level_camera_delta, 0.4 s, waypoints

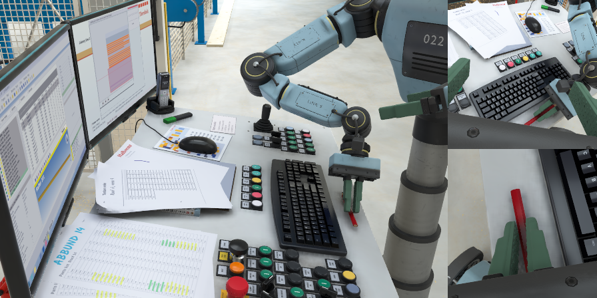R 295 583 893, -13 76 -64, -99 -13 5, 10. L 313 277 752, -69 40 61, 68 6 73, 110. Camera 578, 0 43 90, 100 1 0

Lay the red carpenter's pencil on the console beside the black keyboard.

R502503502500500500490 L500500500
